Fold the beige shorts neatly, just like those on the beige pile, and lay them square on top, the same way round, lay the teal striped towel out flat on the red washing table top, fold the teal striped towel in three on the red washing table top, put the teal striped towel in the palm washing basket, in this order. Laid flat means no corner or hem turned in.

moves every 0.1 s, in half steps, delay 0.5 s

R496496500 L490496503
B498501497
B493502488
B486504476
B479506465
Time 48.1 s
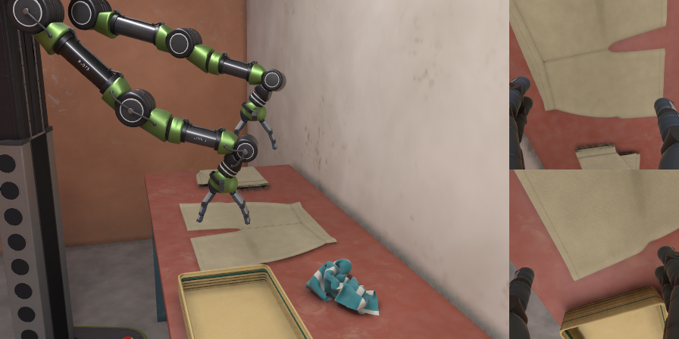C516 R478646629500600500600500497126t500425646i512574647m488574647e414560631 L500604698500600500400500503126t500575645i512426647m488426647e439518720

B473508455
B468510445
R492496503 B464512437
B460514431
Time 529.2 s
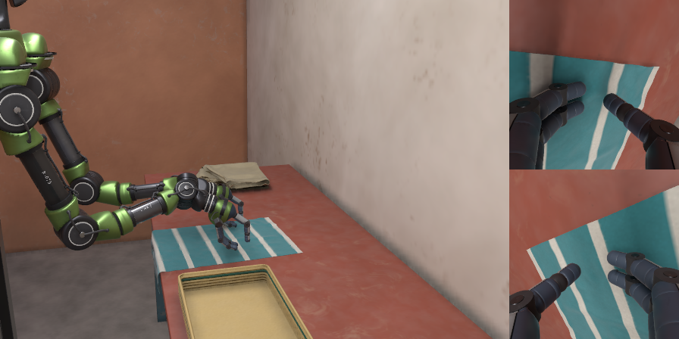C516 R493670641551586500414551499028t500477646i512522647m488522647e379637591 L484676702551584518575446538019t500519646i512483646m488482647e356638680

R517518504
R506510501
Li500495502
hold
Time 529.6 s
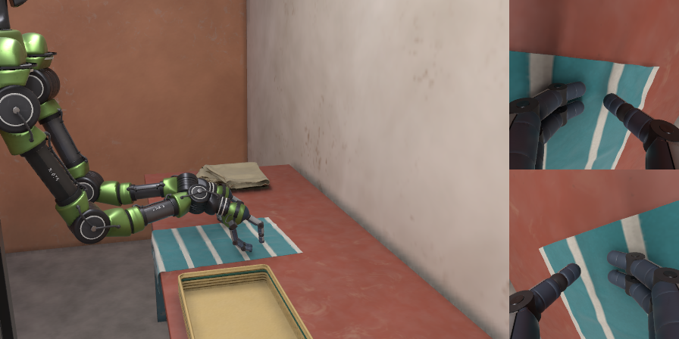C516 R503673642555584501416555498028t500477646i512522647m488522647e386634594 L484676702551584518575446538019t500519646i512483646m488482647e356638680

Rm500501500 Li500495502
hold
hold
hold
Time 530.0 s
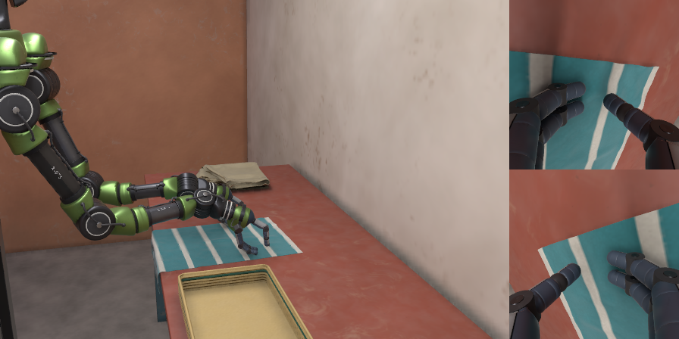C516 R506675643555584501416555498028t500477646i512522647m488521647e388633595 L484676702551584518575446538019t500519646i512482646m488482647e356638680

R504500500i500501500 L502500500
R508500499 L508500501i500494502
R512498501m500502501 L514500500
R514498500i500502501 L518502502i500495501
R516500502 L520502502
R518500502i500501500m500502500 L523502503
R518500502 L525502503
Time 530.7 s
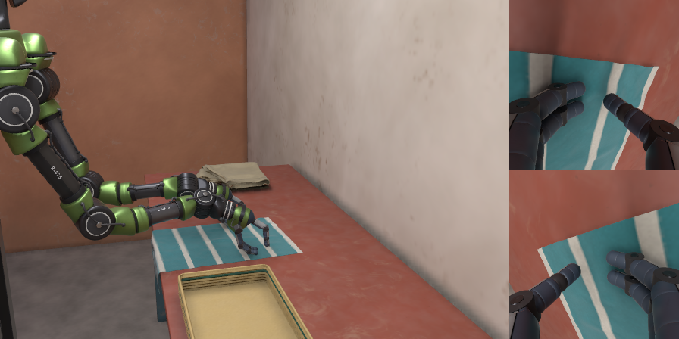C516 R506676643555584501416555498027t500477646i512521646m488521646e388633595 L484676702551584518575446538019t500519646i512482647m488482647e356638680

R520500502 L527500503
R522500502 L527502503i500496501
R522500502 L528502503
R524500501m500502501 L529502505
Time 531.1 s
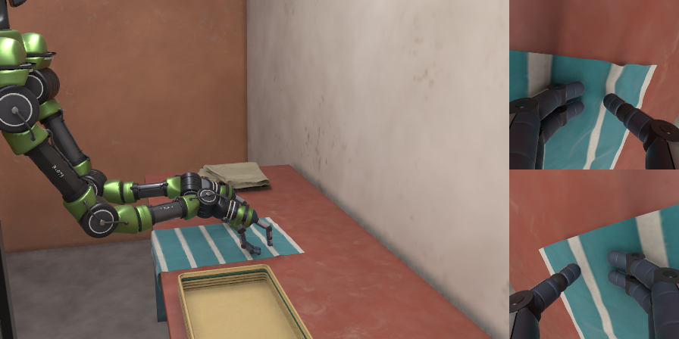C516 R509675643555584501416555498028t500477646i512522647m488522647e390632596 L487676703551584518575447538020t500519646i512481647m488482647e359637681

R524500501i500500501 L531500505
R526500501 L531500505i500496502
R526500501 L533500504
R524500501 L532500502i500497502
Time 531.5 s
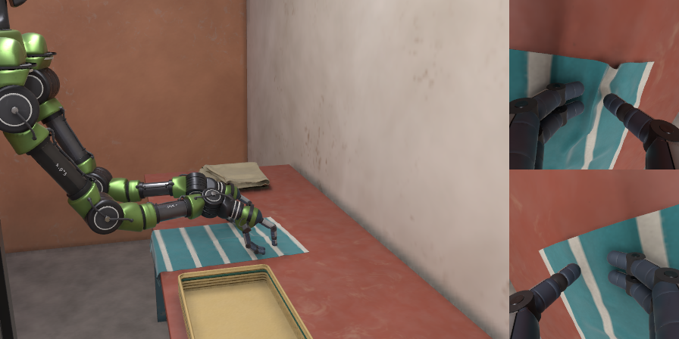C516 R513675644555584501416555498028t500477646i512522646m488522646e394629598 L493676703551584518575447538020t500519646i512481646m488482647e365634681

R524500501 L530502503
R524500501i500501500 L530502503
R524500501 L528500503i500497501
R522500502 L529500505
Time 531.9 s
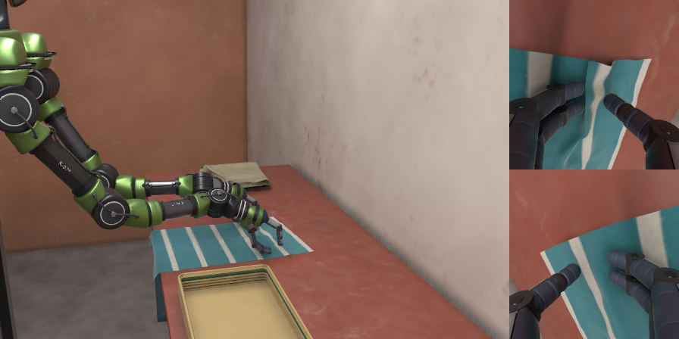C516 R517675644555584501416555498028t500477646i512522647m488522646e398627599 L498676704551584518575447538020t500519646i512481647m488482647e369632681

R522500500 L527500503
R520500500 L527500503
R518500500m500502501 L524500501
R516500500 L522500502
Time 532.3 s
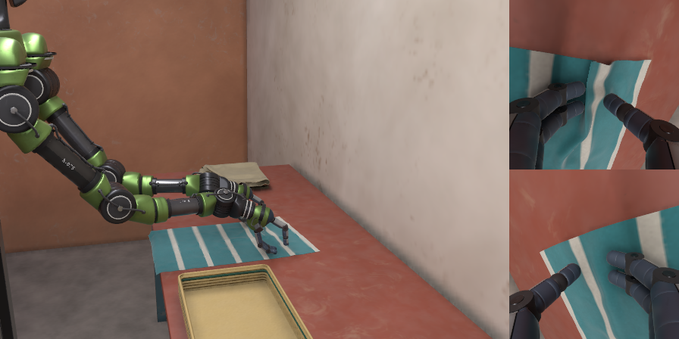C516 R522675645555584501416555498028t500477646i512521647m488522646e402623601 L503676705551584518575447538019t500519646i512482647m488482647e375628682

R514500500 L518500502
R512500501 L516500502
R510500499i500502500m500503501 L512500503
R506500499 Li500496501
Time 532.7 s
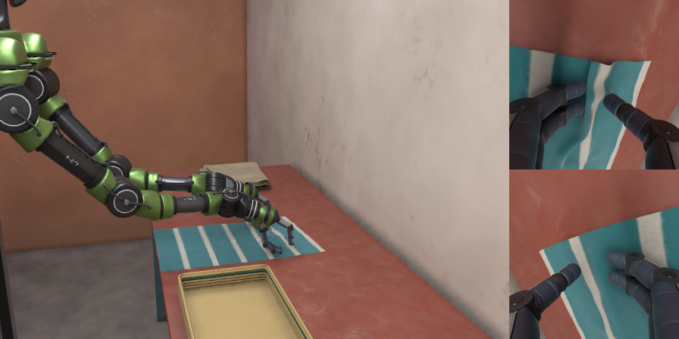C516 R527675645555584501416555498028t500477646i512522647m488522646e408618603 L509676705551584518575447538019t500519646i512482647m488482647e382623683

L502500500
hold
hold
Ri500501501
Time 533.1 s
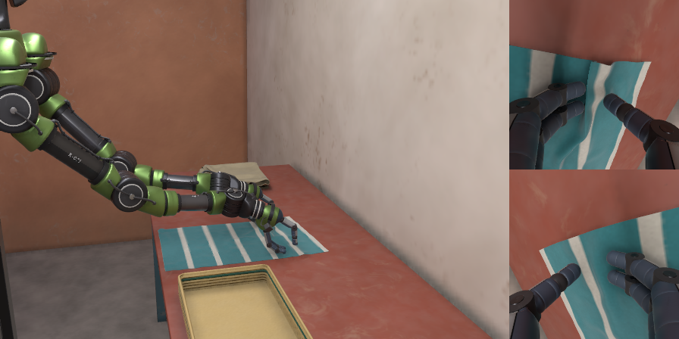C516 R529675645555584501416555498027t500477646i512522647m488521647e411615604 L512676706551584518575446538019t500519646i512482647m488482647e386619683

hold
L494494499
Rm500504501 L492486497
L490478497500500502500i500496501
L492472499i500499500
L498468500499500506500i500502500
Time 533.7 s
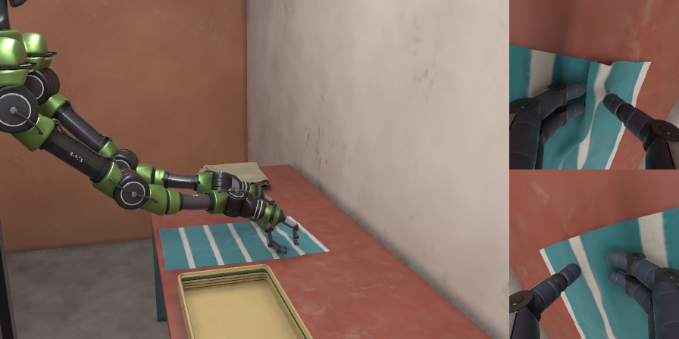C516 R530675645555584501416555498028t500477646i512522646m488522647e412614605 L513676706551584518575447538019t500519646i512482646m488482647e387619683

L502468502497500510500i500503499
L506470503497502510500
L506476503497502510500
hold
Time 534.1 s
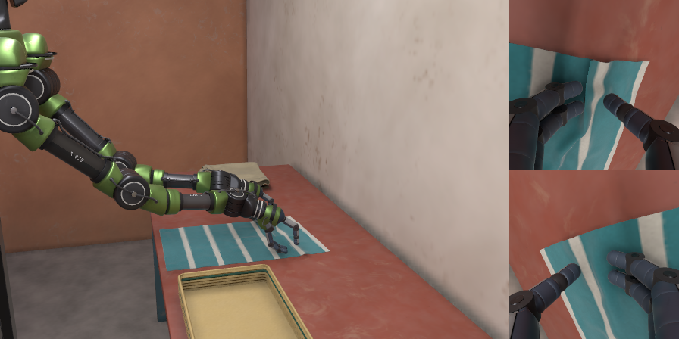C516 R530675646555584501416555498028t500477646i512522647m488522647e412614605 L512674706550585518576447538021t500519646i512479647m488482647e385620683

hold
L498496500
hold
hold
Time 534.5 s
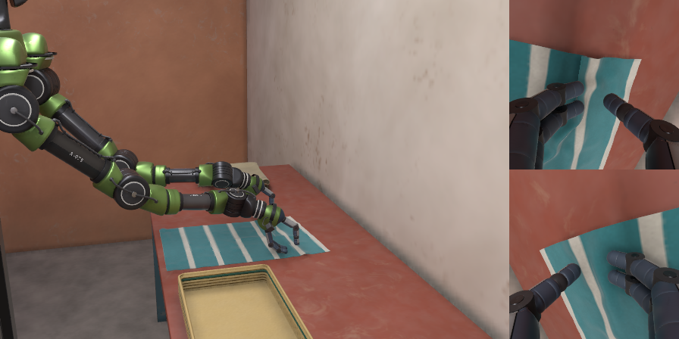C516 R530675646555584501416555498028t500477646i512522647m488522647e412614605 L512669706546587517579452538020t500519646i512481647m488482647e387619683

hold
hold
hold
Rm500504500 L498500500
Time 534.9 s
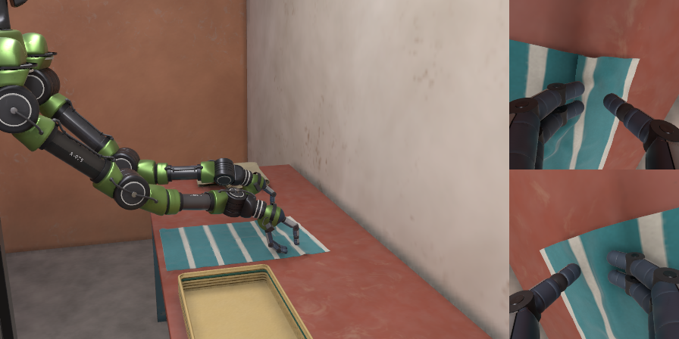C516 R530675646555584501416555498028t500477646i512522647m488522647e412614605 L513668706544588516580454538020t500519646i512481647m488482647e388618684

hold
L498498502
Rm500504501
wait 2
L496498498
R492500497i500502500 B501500500
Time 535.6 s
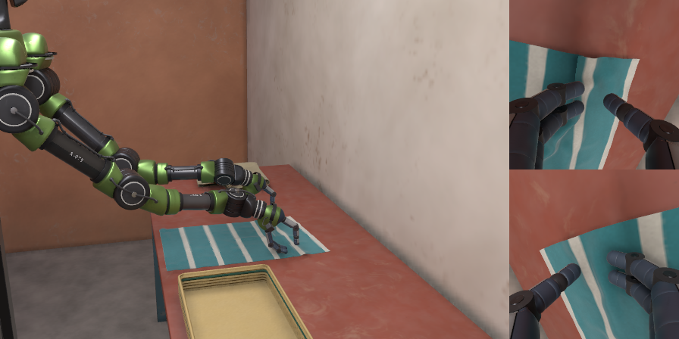C516 R530675646555584501416555498028t500477646i512522647m488522646e412614605 L513668707544588516580454539020t500519646i512481647m488482647e388618684

R490500497 L492498497 B502500500
R487500495 L492498497 B503500500
R487500495m500503502 L488500497 B505500500
R483500496 L487498495 B506500500
R483500494 L485498496 B506500500
R479500494 L481500494 B507500500
